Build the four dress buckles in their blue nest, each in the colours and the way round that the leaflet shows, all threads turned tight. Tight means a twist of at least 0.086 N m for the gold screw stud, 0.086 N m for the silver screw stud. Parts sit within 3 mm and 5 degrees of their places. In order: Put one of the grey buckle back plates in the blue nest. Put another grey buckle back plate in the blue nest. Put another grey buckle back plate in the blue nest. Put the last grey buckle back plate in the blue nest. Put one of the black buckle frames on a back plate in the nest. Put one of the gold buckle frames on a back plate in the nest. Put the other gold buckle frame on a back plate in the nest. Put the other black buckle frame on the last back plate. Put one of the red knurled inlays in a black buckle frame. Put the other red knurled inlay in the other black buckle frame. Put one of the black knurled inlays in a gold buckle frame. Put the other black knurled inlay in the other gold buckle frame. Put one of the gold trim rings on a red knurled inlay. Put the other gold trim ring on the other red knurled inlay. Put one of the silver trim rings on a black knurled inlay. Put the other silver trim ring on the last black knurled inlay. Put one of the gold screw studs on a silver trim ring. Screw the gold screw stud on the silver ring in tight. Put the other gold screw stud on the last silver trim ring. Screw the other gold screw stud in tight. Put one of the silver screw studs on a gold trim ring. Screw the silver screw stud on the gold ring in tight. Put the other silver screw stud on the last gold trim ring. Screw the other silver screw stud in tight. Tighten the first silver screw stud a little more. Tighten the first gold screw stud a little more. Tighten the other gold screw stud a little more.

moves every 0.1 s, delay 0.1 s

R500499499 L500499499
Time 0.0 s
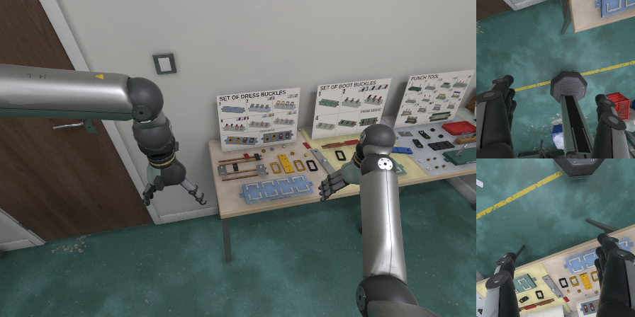C545 R586652359500600500401500511126t500425645i523574647m500574647r477574647e570624275 L457632339500600499599500488126t500576645i523426647m500426647r477426647e396532308 E507545

Li500498499r500498499
Li500490495r500490495
Li500486493r500486493
Li500480489r500480489
Li500485491r500485491
Li500487491r500487491
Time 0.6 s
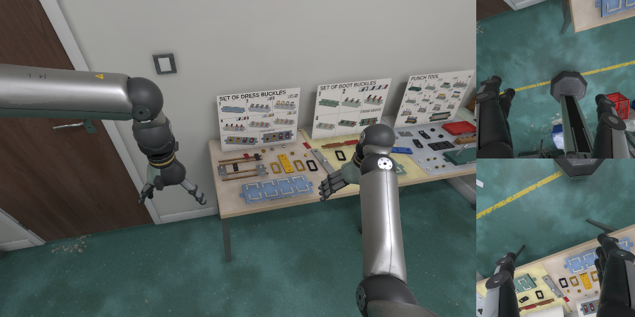C545 R586652359500600500401500511126t500425645i523574647m500574647r477574647e570624275 L457632339500600499599500488126t500576645i523408638m500426647r477408638e396532308 E507545

Li500491493r500491493
hold
hold
Ri500503499r500503499
Ri500511495r500511495
Ri500517491r500517491
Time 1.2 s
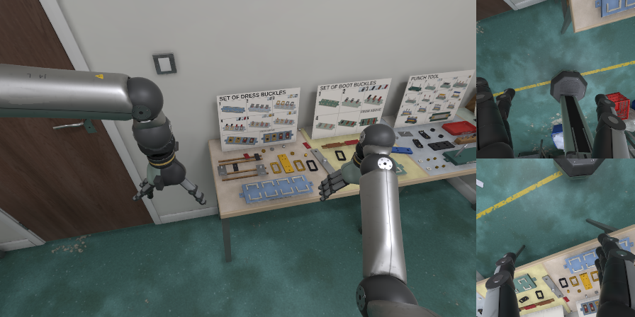C545 R586652359500600500401500511126t500425645i523575646m500574647r477575646e570624275 L457632339500600499599500488126t500576645i523398630m500426647r477398630e396532308 E507545

Ri500521487r500521487
Ri500516489r500516489
Ri500511492r500511492
Ri500507495r500507495
hold
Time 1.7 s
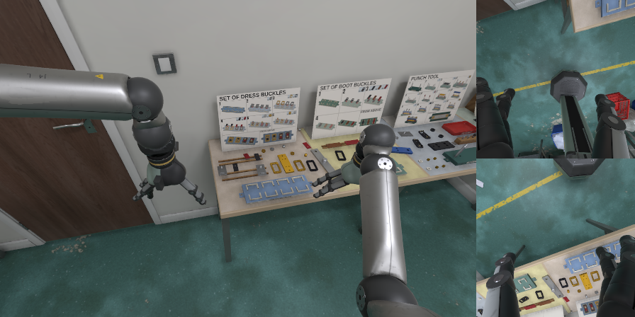C545 R586652359500600500401500511126t500424645i523599632m500574647r477599632e570624275 L457632339500600499599500488126t500576645i523398630m500426647r477398630e396532308 E507545

Ri500502498r500502498
R501501498 L501501498
R501507498i500501499r500501499e500506502 L501507498e502508501
R500514499i500502498r500502498e500514502 L500514499e502516501
R500521499e500520502 L500520499e502522501
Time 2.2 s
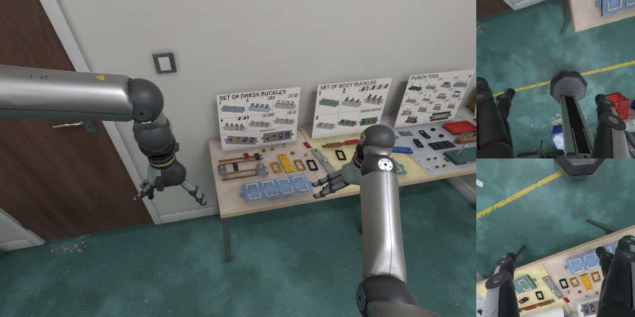C545 R587652359500600500401500511126t500424645i523600632m500574647r477600632e570623275 L457632339500600499599500488126t500576645i523398630m500426647r477398630e396531308 E507545

R500524500i500504496r500504496e501521501 L500524499e502524502
R500526499i500504496r500504496e500521500 L500526499e502525502
R500522498e500520501 L500522499e502523502
R500519498e500519502 L501519499e502521501
R500520498e501519502 L501519498e502521501
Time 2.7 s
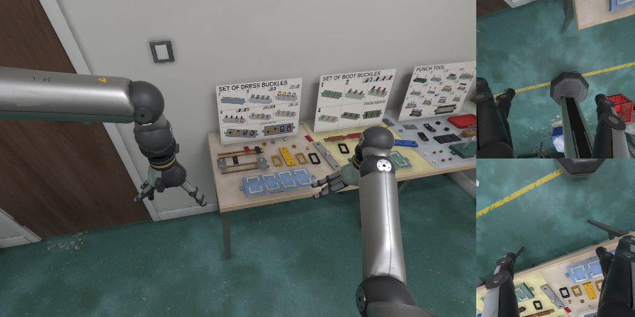C545 R586654359500600500401500511126t500424645i523600632m500574647r477600632e570624274 L457633339500600499599500488126t500576645i523398630m500426647r477398630e396532308 E507545

R500520499e501519502 L500520498e502521501
R501519499e500519502 L500519499e501521501
R501519499e500519502 L500519499e501521501
R500519499e500519502 L500519499e502521501
R500517499e501519502 L500517499e502520501
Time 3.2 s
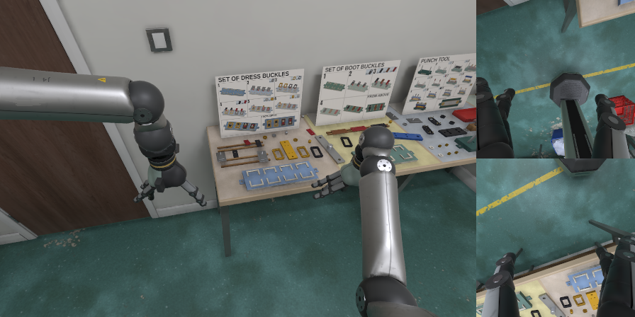C545 R586654359500600500401500511126t500424645i523600632m500574647r477600632e570623274 L457633339500600499599500488126t500576645i523398630m500426647r477398630e396532309 E507545

R500512499e501517504 L500512499e501516500
hold
hold
hold
hold
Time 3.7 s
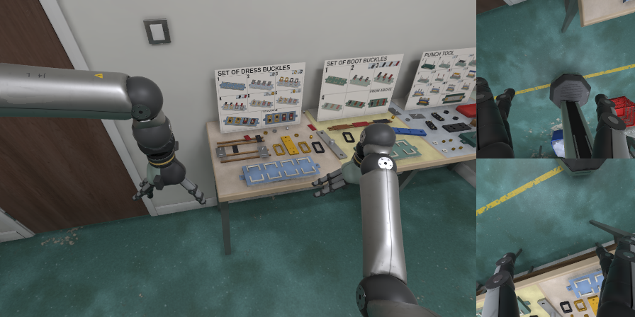C545 R586652359500600500401500511126t500424645i523600632m500574647r477600632e570624275 L457631339500600499599500488126t500576645i523398630m500426647r477398630e396532308 E507545

hold
R500499499t500501500i500503497m500499500r500503497 Lt500499500m500502500
R500498499t500505500m500495500 Lt500495500m500505500
Rt500508500m500492500 Lt500492500m500508500
Rt500510500m500490500 Lt500490500m500509500
Rt500510500m500490500 Lt500490500m500510500
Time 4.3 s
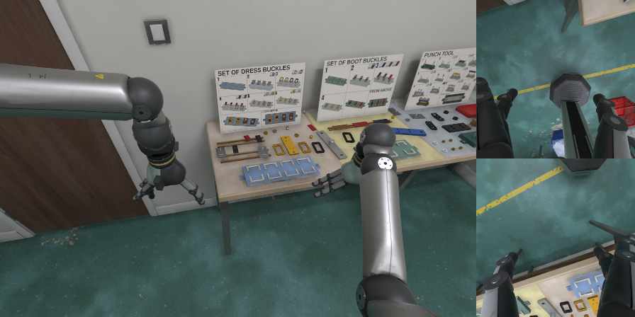C545 R586651359500600500401500511121t500429645i523599632m500568647r477599632e570624275 L457632339500600499599500488122t500571645i523398630m500431647r477398630e396532308 E507545

Rt500509500m500490500 Lt500491500m500510500
Rt500507499m500490499 Lt500493500m500511500
Rt500506499m500489499 Lt500494500m500511500
R501499498t500506500m500489500 L501499498t500494499m500511500
Rt500507500m500489500 Lt500493499m500511500
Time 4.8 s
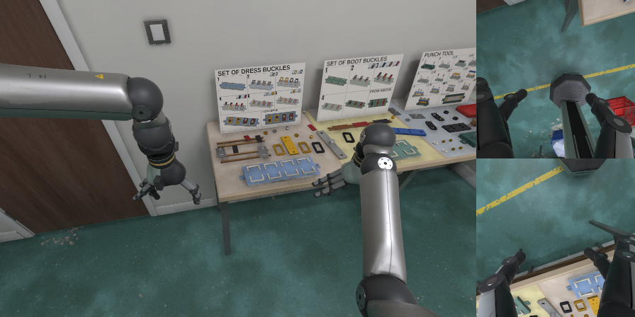C545 R586651359500600500401500511093t500442645i523599633m500552646r477599633e570624275 L457632339500600499599500488093t500559646i523398630m500447647r477398630e396532308 E507545

Rt500508500m500489500 Lt500493499m500511500
Rt500509500m500489500 Lt500492500m500512500
Rt500509500m500488500 Lt500491500m500512500
Rt500509500m500488500 Lt500491500m500512500
Rt500509500m500495500 Lt500491500m500505500
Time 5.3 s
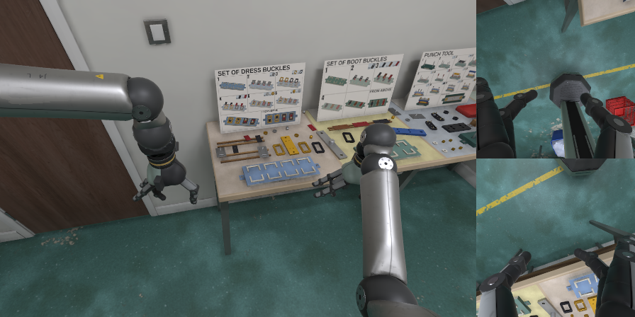C545 R587651359500600500401500511067t500451645i523599633m500536647r477599633e570624275 L457632339500600499599500488067t500549645i523398630m500464647r477398630e396532308 E507545

Rt500509500m500495500 Lt500491500m500505500
R501498500501500499500t500509500 Lt500491500
R502496502502500498500t500510500m500497500 Lt500490500
R503494505503501496500t500504500m500499500 Lt500496500m500502500
R504491508504502494500t500509498i500502498m500485496r500502498 Lt500491498i500501501m500515496r500501501
